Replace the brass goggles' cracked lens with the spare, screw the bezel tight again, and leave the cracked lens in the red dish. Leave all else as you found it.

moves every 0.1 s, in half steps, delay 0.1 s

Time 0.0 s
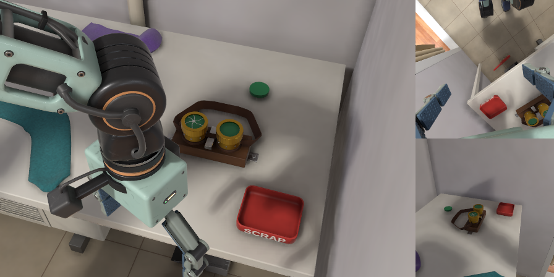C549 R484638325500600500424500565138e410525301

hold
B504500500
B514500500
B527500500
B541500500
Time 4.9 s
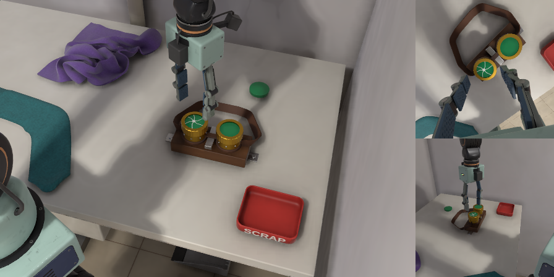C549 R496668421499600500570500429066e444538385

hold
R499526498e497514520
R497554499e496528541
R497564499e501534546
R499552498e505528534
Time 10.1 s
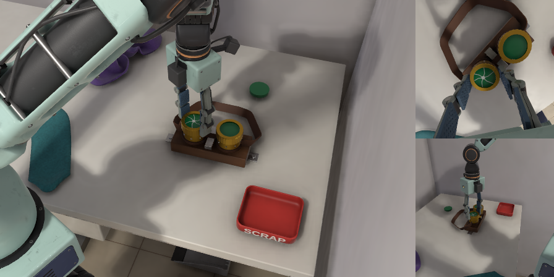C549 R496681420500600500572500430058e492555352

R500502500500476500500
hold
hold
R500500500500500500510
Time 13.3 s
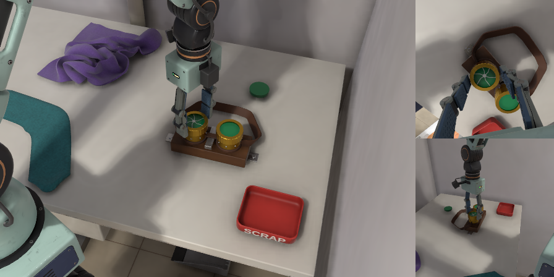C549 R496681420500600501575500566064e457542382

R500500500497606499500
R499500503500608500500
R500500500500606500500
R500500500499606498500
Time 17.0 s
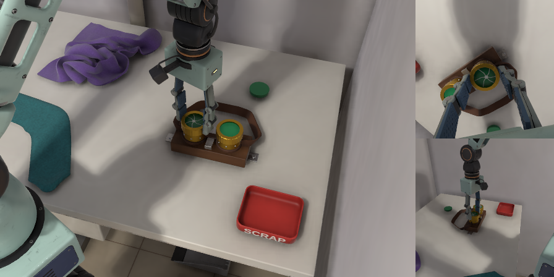C549 R496680420500600500413500549057e469542372

R500500500501394502500
R500500500501394502500
R500500500501392502500
R500500500501394502500
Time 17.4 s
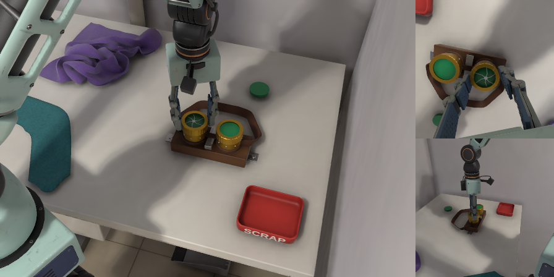C549 R496680420500600500404500471057e475544367

R500500500499394503500e538518469
R500500500499394503500
R500500500499394503500
R500500500499394503500
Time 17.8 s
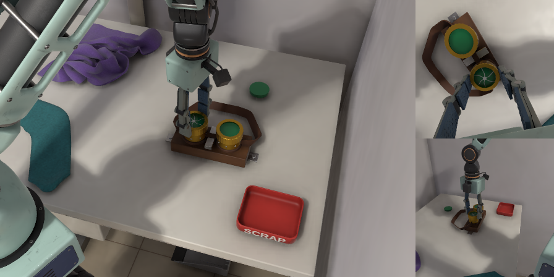C549 R496680420501600500455501411057e482547361

R500500500498394501500
R500500500498394501500
R500500500498394501500
R500500500498398501500e532530475
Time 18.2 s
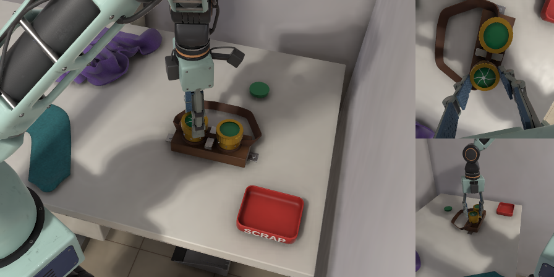C549 R496680420500600501532501405057e488551355

R500500500498422501500
R499502498500452500500
R497498499500476500500
R499496498
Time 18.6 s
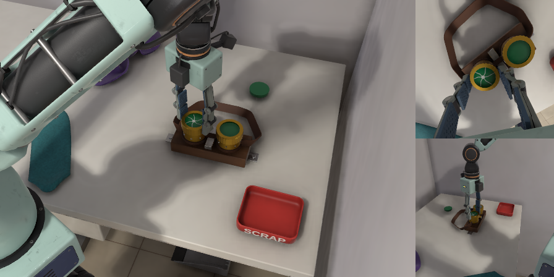C549 R496680420500600500579500439057e493556351

R500496500
hold
hold
hold
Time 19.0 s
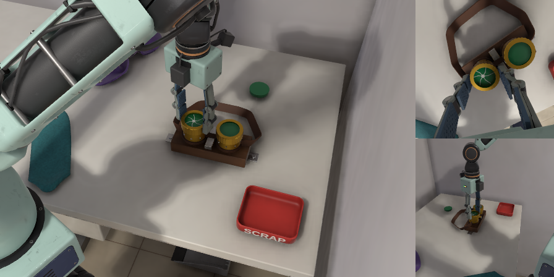C549 R496680420500600500581500442057e493556350

R500492500
R500484500
R500472500
R495464496
R480468472500502500500
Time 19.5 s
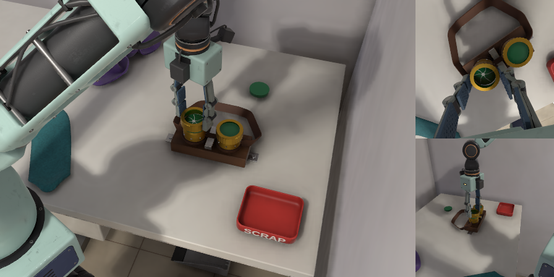C549 R496676420500600500581500442057e492554349

R460480447500504500500
R450500427500504500500
R445522423499506503500
R456556440499506503500
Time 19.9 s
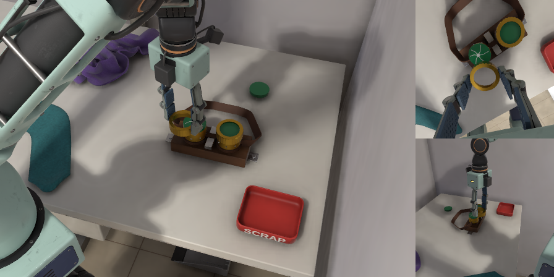C549 R488672410501600500580500440057e485546342

R471584461498506501500e524522526
R486586483
R495572496500504500500
R500552500
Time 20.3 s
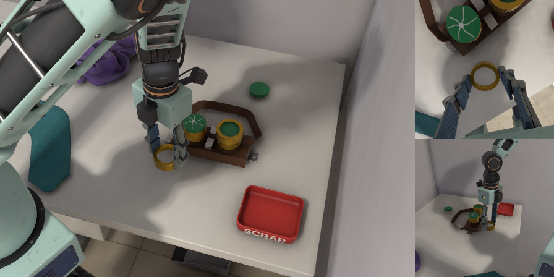C549 R482687401499600500578500437057e488549346

R500532500
R500518500
R500508500
R500504500
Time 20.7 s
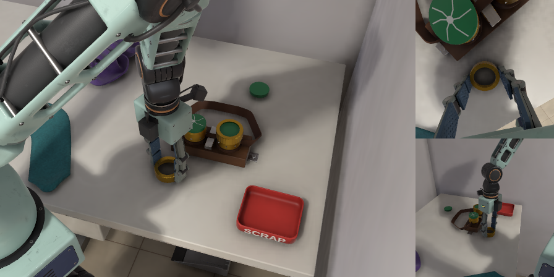C549 R482696401499600500577500436058e491553351

hold
hold
R500504500500500500512
R501498502
R500474500
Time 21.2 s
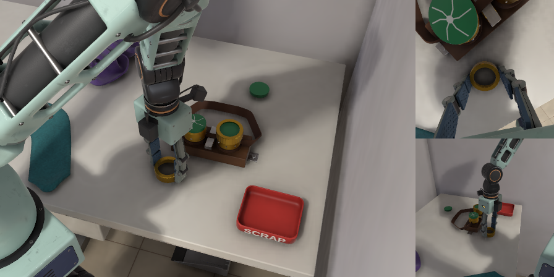C549 R482696401499600500577501436068e491553351

R502448499499500498494
R502432503500498500500
R506424510500496500500
R519426526500496500500
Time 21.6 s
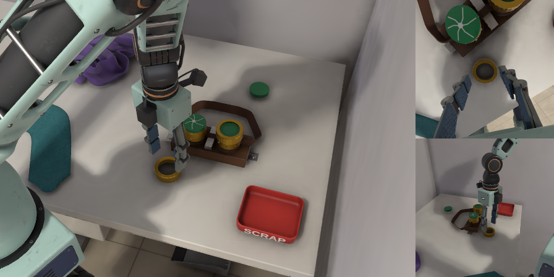C549 R482684401500600500577500437062e486548346

R534436543498494501500
R545460559499494503500
R551484570501494502500
R547504566500494500500e541544532
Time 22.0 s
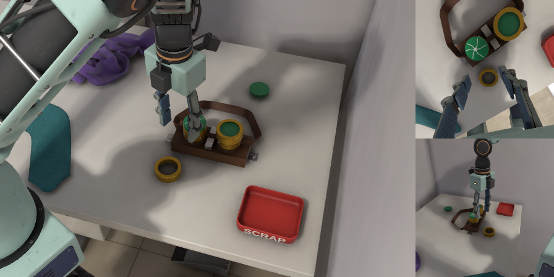C549 R490673411500600500580500440062e485546343

R536516551
R519524526
R505526509
R500522500
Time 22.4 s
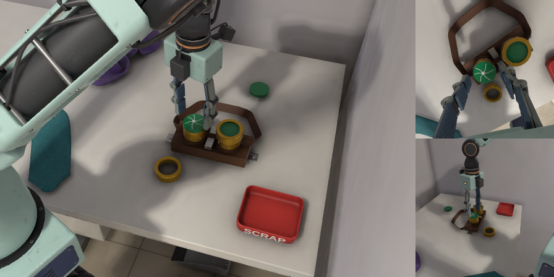C549 R496677420499600499581500442062e492554349

R500518500
R500512500
R500506500
R500502500500498500500
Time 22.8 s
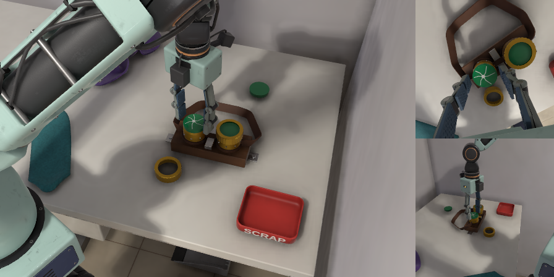C549 R496680420500600500581500442062e493556351

hold
hold
R500500500500500500475
hold
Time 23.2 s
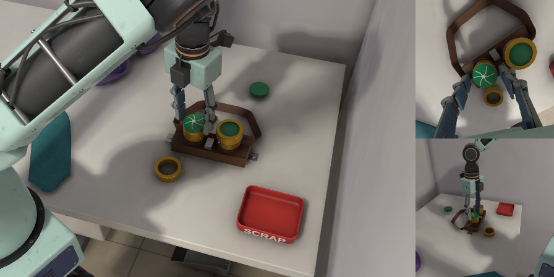C549 R495680420500600500582500442062e493556351

hold
hold
hold
hold
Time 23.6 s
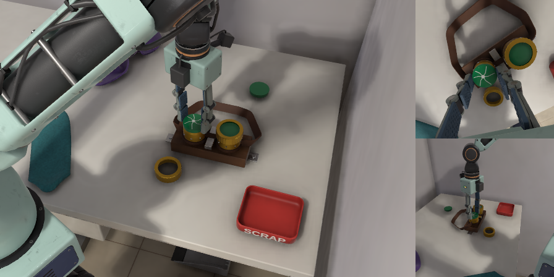C549 R495680420500600500582500442049e493556351

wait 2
R500494500
R500488500
R500478500
R502468496500502500500
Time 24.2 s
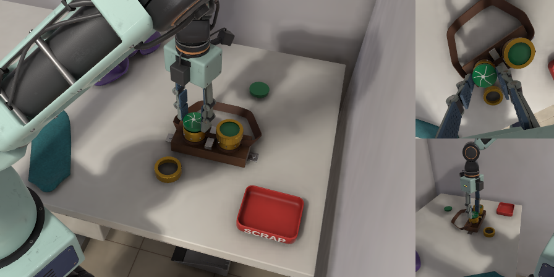C549 R496678420500600500582500442049e493555350

R513458486500506500500
R524456470500510500500
R540470449501516502500
R554488430500518500500
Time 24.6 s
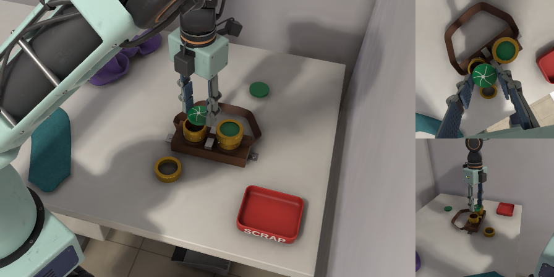C549 R501669414500600500577500436049e489550342

R562498423498520501500
R562500423498522501500
R562500423500524500500
R562500423499524498500
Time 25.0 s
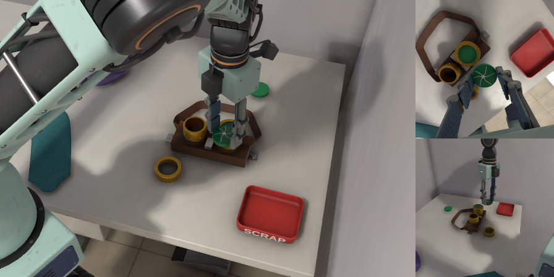C549 R513669400499600500567500426049e488549333

R561500426499524498500e499506454
R562502423497524499500e501508453
R561506421500524500500e501510461
R558514428500522500500
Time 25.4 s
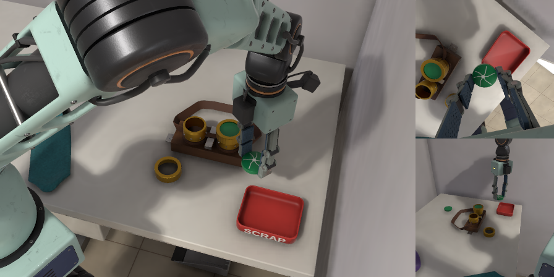C549 R527669383500600500553500415049e488550323

R544544447499520498500
R526572469499518498500
R512572489499516498500
R502556496499514498500
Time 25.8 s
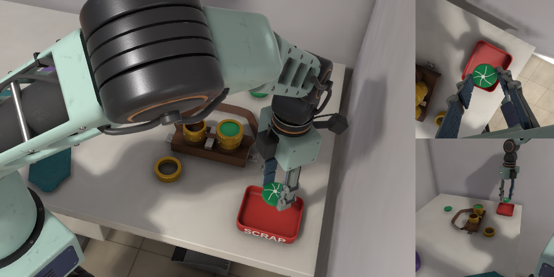C549 R535680373499600500540500408049e492555319

R498530501
R498510501
hold
hold
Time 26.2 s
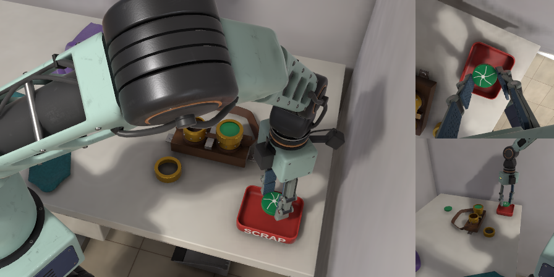C549 R535686373500600500535500406049e495558321

R497522499
R496542500
R496544500
R497530499
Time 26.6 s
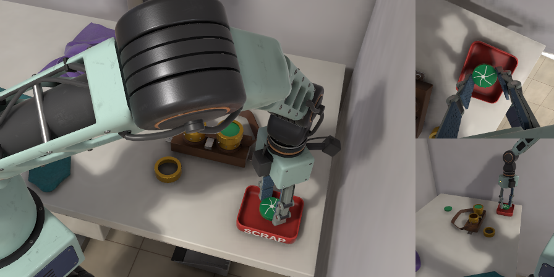C549 R535692373500600500535500406049e497560321

R498516501
hold
R500504500
hold
R500504500500500500510
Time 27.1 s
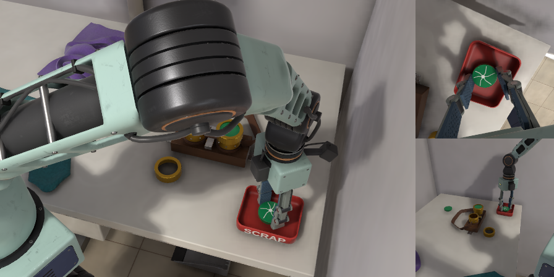C549 R534694373500600500535500406049e498562322

R500502500500500500508
R500496500
R500472500
R501448502500500500509
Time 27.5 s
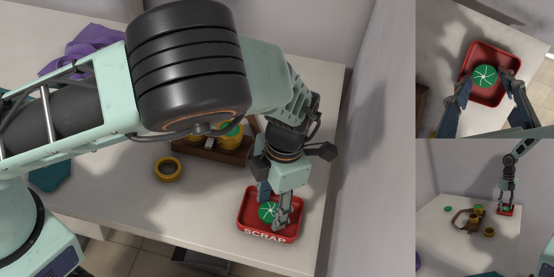C549 R534694373500600500535500406057e498562322

R501430513500498500500
R501426530500496500500e478474498
R503438558500494500500e494488517
R504456580499492503500e508500539
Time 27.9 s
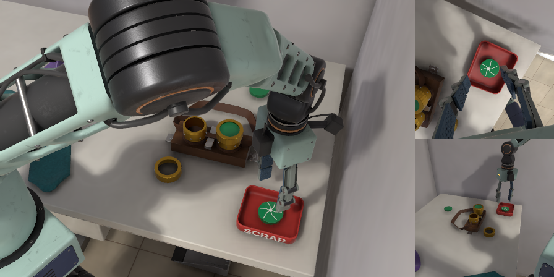C549 R535679378501600500537500407066e493556321

R503476597499490503500e520512555
R503488602500488500500e524522562
R504496604500488500500
R506500603502488499500
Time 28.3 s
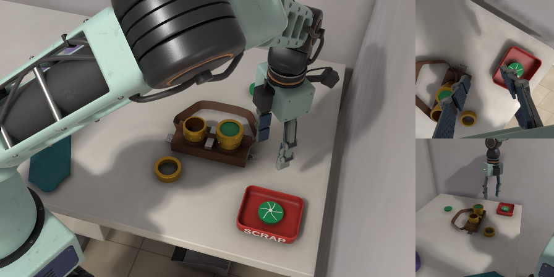C549 R535674399500600500545500410066e496558332

R505502601502488499500
R504500599500488500500
R503500602502488499500
R504500604502488499500
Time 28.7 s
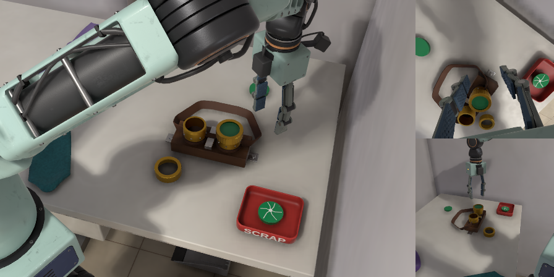C549 R535674423499600500553500415066e501567351

R504500604501488497500
R504502604501488497500
R503506602502488499500
R505514598502490499500
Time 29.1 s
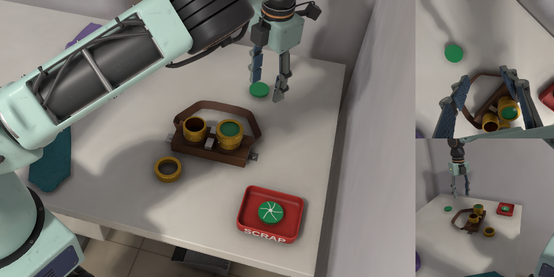C549 R535674443499600499560500420066e501575365

R505532594502490499500
R503550581501490497500
R503556554501492497500
R501552527502494499500
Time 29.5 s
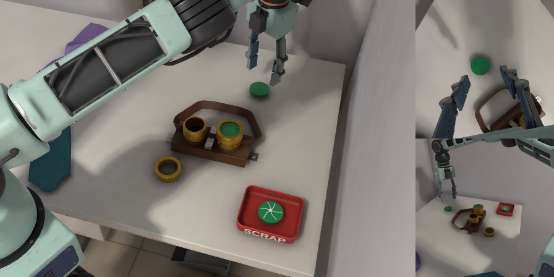C549 R536682462499600499566500425066e498590384

R502532508
hold
hold
hold
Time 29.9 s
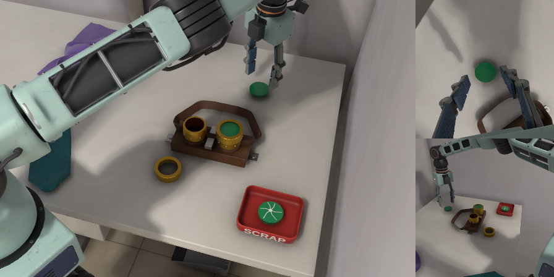C549 R536688464499600500567500426066e497596388

R498514497
R495530496
R495536496
R497530499
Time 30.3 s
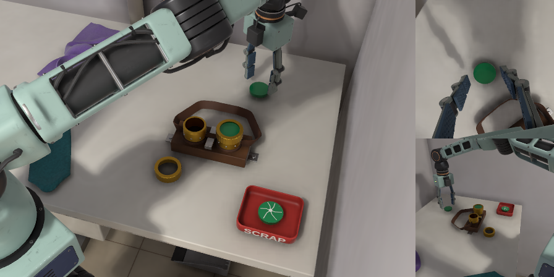C549 R535692463499600500567500426066e497597387

R497520499
hold
hold
hold
R501500502500500500471
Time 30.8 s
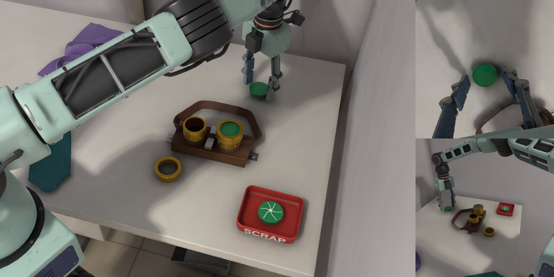C549 R535695463499600500567500426066e497599388

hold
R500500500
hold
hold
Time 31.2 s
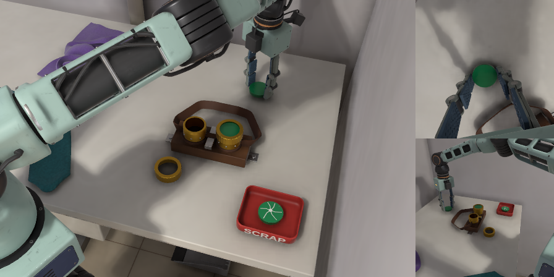C549 R535695463499600500567500426049e497599388

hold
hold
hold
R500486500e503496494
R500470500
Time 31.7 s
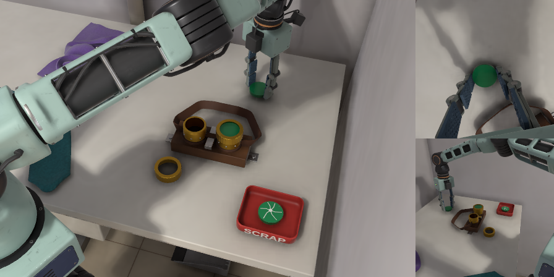C549 R535695463499600500567500426048e497599388

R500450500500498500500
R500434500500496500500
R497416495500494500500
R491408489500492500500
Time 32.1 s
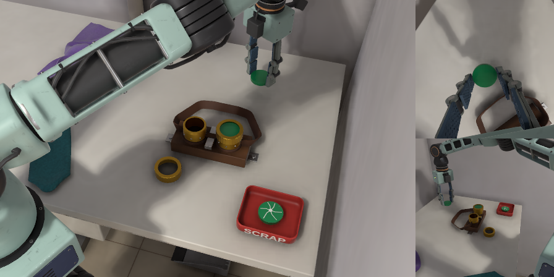C549 R535683463500600500569500427050e497594386

R469428469498492501500
R446456446498492501500e507424432
R435480431500492500500
R430492425499492503500
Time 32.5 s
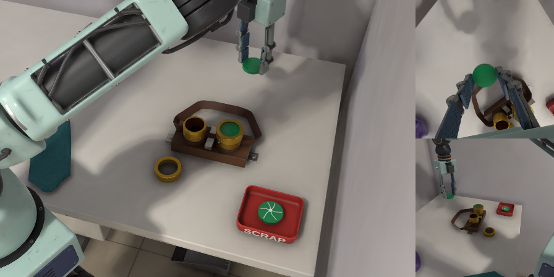C549 R527669454501600500573499432048e498578376

R427500424499492503500
R428502426499492503500
R428500426499492503500
R428500426498492504500e483456443
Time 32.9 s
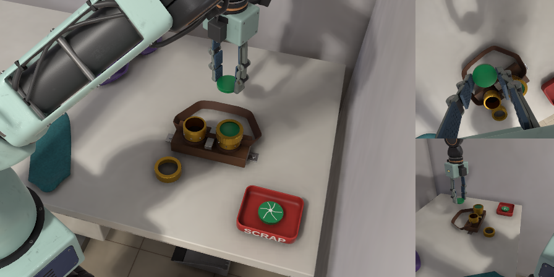C549 R512669438501600501577500436048e496563361

R431506427499492503500
R436516433499494503500
R453530453499494503500
R474540475
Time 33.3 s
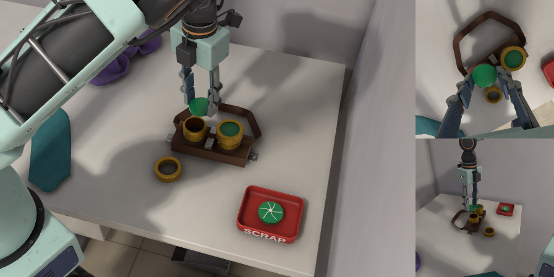C549 R498671422501600501580500440048e491553349

R491530492498498501500
R496510498
hold
hold
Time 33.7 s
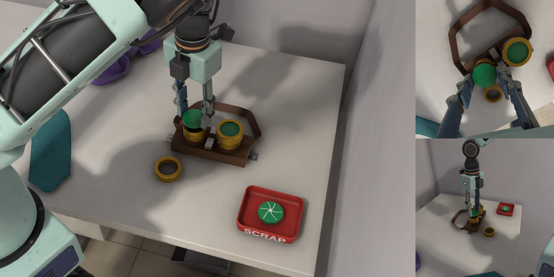C549 R495676420500600500581500442048e492554350

R500508500
R500516500
R500518500
R500514500
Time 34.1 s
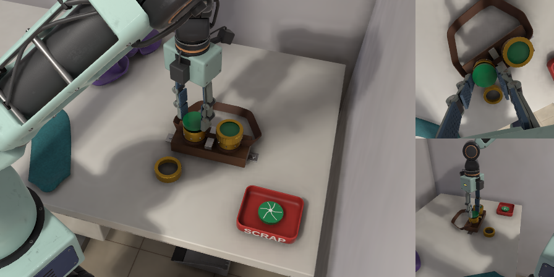C549 R496678420500600500581500442048e492554350

R500512500
R500510500
hold
hold
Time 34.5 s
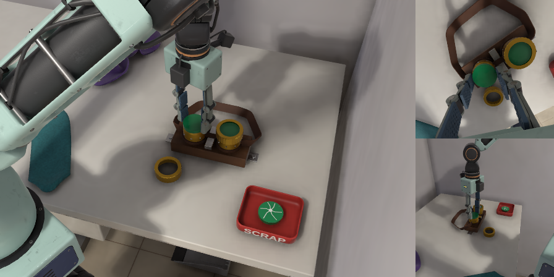C549 R496680420500600500581500442048e493556351

R500504500500500500512
R500498500
R500480500
R497462495500500500513
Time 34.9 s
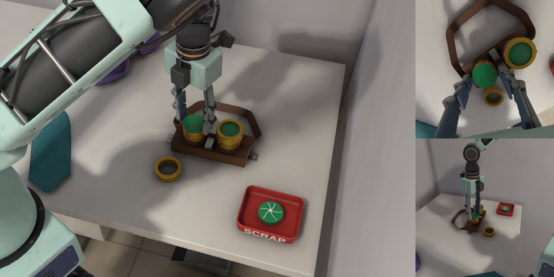C549 R496678420500600500581500442061e492555350

R482466476500502500500
R467478454
R454492439500504500500
R449508430500506500500
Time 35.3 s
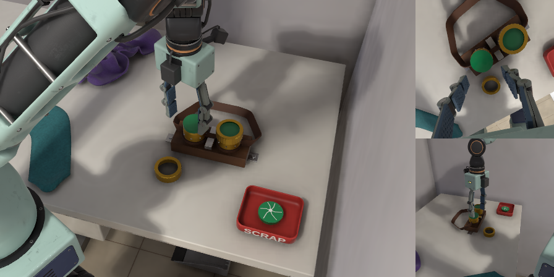C549 R491673414500600501581500441071e488549345

R453534437498506501500
R464554454498506501500e504504507
R480560472498506501500
R490550487
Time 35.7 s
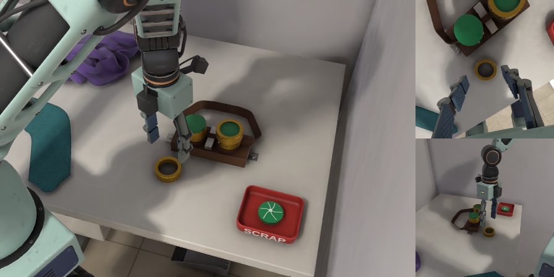C549 R482682401500600500578500437071e484545343

R496528498
hold
hold
hold
R502518499
